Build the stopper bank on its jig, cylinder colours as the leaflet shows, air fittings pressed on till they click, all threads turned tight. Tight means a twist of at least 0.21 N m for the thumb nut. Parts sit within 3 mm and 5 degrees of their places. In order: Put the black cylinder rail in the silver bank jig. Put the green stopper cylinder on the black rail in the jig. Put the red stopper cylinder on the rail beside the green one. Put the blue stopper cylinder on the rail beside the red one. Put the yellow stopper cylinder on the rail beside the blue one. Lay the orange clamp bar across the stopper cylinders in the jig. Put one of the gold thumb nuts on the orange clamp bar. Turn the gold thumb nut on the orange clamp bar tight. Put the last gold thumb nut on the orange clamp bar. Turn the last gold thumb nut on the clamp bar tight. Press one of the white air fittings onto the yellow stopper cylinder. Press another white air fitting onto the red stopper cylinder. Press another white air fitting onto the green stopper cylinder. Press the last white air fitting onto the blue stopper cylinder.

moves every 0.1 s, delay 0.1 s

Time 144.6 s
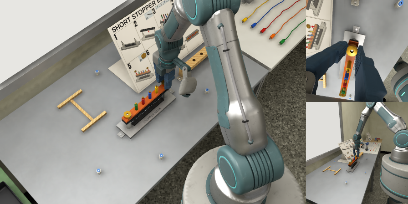C556 R513775456501600500558500419025e533631409

R493499497500559502500
R493499499501559501500
R493499500501559501500
R493499501501559501500
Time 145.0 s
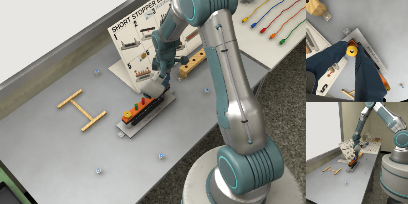C556 R511775456500600500474500403025e531631408

R494499502501559501500
R495499503501559501500
R496499504501559501500
R498499505501559500500
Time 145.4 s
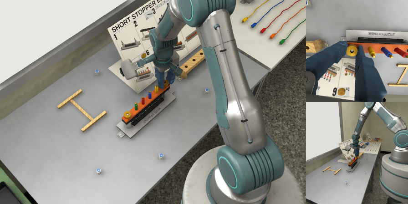C556 R509775458500600499409500458025e530632409

R499499505501559500500
R501499505501559500500
R502499504501559500500
R503499503501559500500
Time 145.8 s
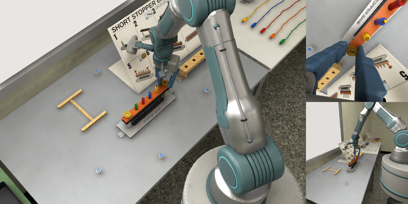C556 R509775460499600499410500543025e531633410

R504499502500560500500
R505499501500560499500
R505499500500559499500
R506499499500559500500
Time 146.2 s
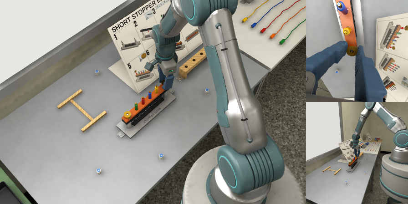C556 R511775462499600500476500597025e532633411

R505499497500555500500
R504499497499547499500
R503499497499535500500
R501499497500524500500
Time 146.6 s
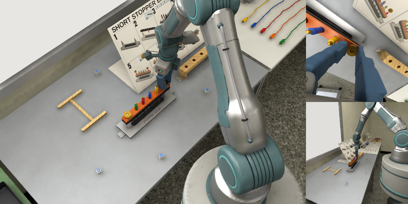C556 R513775462499600500552500585025e533633411

R500499498500514500500
R500499498
hold
hold
